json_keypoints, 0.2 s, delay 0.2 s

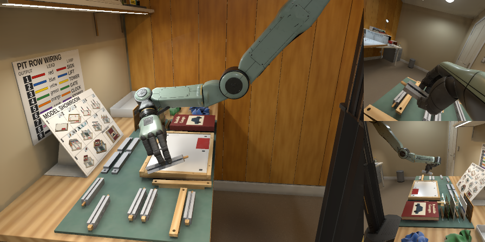R 545 151 143, -37 26 -89, -12 94 32, 18, tips 19 37 148, 31 75 150, 8 75 149, -14 52 68. Base. Camera 329 914 581, 19 -92 -36, -98 -19 -3
{"arm": {"points": [589.5, 119.7, 250.3, 547.3, 133.0, 137.1, 542.8, 168.9, 149.4], "thumb": [19.4, 37.4, 148.1], "index": [30.6, 74.7, 149.7], "middle": [7.7, 74.8, 149.5], "ring": [-13.6, 52.2, 67.7]}, "base": [0.0, 0.0, 0.000]}

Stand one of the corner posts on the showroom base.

{"arm": {"points": [588.5, 79.3, 245.1, 532.9, 116.8, 144.9, 536.9, 138.1, 153.4], "thumb": [22.5, 62.9, 139.5], "index": [28.8, 61.2, 145.8], "middle": [7.1, 62.4, 144.3], "ring": [-13.6, 52.3, 67.7]}, "base": [0.3, 0.0, 0.001]}
